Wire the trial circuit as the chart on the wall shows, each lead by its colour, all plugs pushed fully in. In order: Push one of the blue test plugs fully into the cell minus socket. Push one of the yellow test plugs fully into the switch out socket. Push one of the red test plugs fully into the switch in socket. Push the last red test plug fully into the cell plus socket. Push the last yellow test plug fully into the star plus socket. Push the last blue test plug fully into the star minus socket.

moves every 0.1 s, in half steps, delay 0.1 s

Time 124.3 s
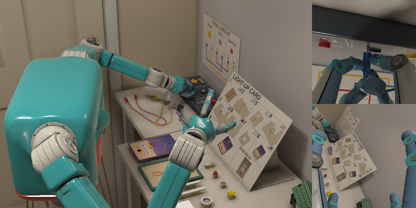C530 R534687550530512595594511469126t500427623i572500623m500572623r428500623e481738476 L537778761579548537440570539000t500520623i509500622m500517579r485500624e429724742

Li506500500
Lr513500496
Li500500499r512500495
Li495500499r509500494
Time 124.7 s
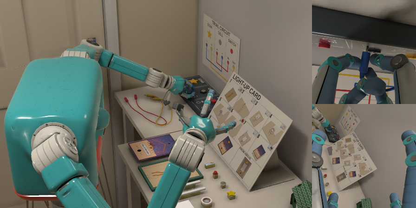C530 R534687550530512595594511469126t500427623i572500623m500572623r428500623e481738476 L537778761579548537439570539000t500520623i516500622m500517579r493500624e429724742

hold
hold
L500498500i492500499r494500501
Li489500498r491500502
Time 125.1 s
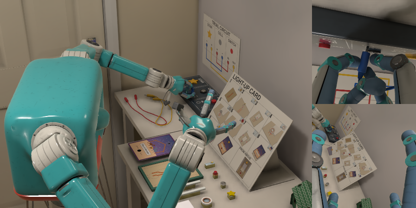C530 R534687550530512595594511469126t500427623i572500623m500572623r428500623e481738476 L537779761579548537439570539000t500520623i515500623m500517579r493500622e429724742

Li489500498r490500502
Li489500496
Lt500498499i492500495r501500499
Lt500496498i497500496r509500497
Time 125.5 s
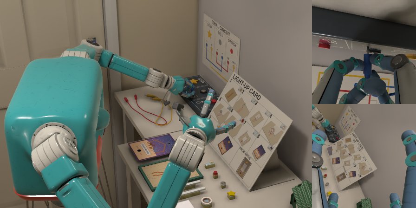C530 R534687550530512595594511469126t500427623i572500623m500572623r428500623e481738476 L537779761579548537439570539000t500521624i506500622m500517579r482500625e429724742

hold
L499496498
Lt500500501i506500503
L500496500i509500504
